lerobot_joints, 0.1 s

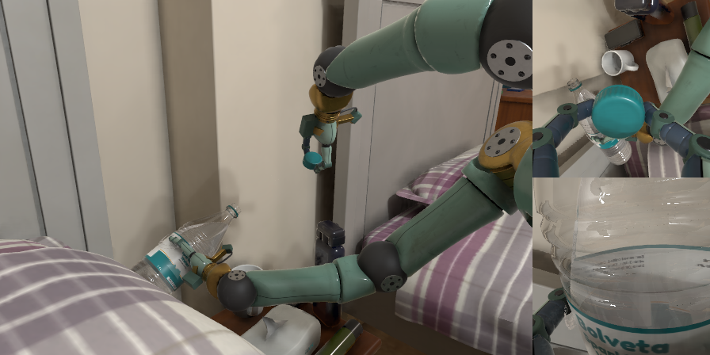R joints 54 6 -11 52 98 53 71, 643 -305 212, 67 -74 4, -25 -28 -93, 78, tips 0 -30 97, 0 59 89. L joints 153 -15 -120 73 -21 46 173, 399 -232 411, 10 -48 -87, -34 80 -49, 24, tips 0 16 95, 0 -19 96. Torso joints 129. Camera 504 416 605, -4 -95 -32, -100 4 0
{"right_j1.pos": 53.9, "right_j2.pos": 6.3, "right_j3.pos": -11.3, "right_j4.pos": 51.6, "right_j5.pos": 98.2, "right_j6.pos": 52.7, "right_j7.pos": 70.8, "right_grip.pos": 94, "right_thumb_x.pos": 0.0, "right_thumb_y.pos": -29.6, "right_thumb_z.pos": 97.5, "right_index_x.pos": 0.0, "right_index_y.pos": 59.2, "right_index_z.pos": 88.9, "left_j1.pos": 152.8, "left_j2.pos": -15.3, "left_j3.pos": -119.8, "left_j4.pos": 72.9, "left_j5.pos": -21.1, "left_j6.pos": 45.6, "left_j7.pos": 172.7, "left_grip.pos": 29, "left_thumb_x.pos": 0.0, "left_thumb_y.pos": 16.1, "left_thumb_z.pos": 95.3, "left_index_x.pos": 0.0, "left_index_y.pos": -19.1, "left_index_z.pos": 96.0, "t1.pos": 129.4}

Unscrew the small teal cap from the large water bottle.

{"right_j1.pos": 53.9, "right_j2.pos": 6.2, "right_j3.pos": -11.2, "right_j4.pos": 52.0, "right_j5.pos": 98.2, "right_j6.pos": 52.7, "right_j7.pos": 71.3, "right_grip.pos": 76, "right_thumb_x.pos": 0.0, "right_thumb_y.pos": 1.8, "right_thumb_z.pos": 86.5, "right_index_x.pos": 0.0, "right_index_y.pos": -26.7, "right_index_z.pos": 68.7, "left_j1.pos": 152.8, "left_j2.pos": -15.3, "left_j3.pos": -119.8, "left_j4.pos": 73.1, "left_j5.pos": -21.1, "left_j6.pos": 45.4, "left_j7.pos": 172.7, "left_grip.pos": 11, "left_thumb_x.pos": 0.0, "left_thumb_y.pos": -11.0, "left_thumb_z.pos": 79.2, "left_index_x.pos": 0.0, "left_index_y.pos": 20.4, "left_index_z.pos": 68.5, "t1.pos": 129.9}
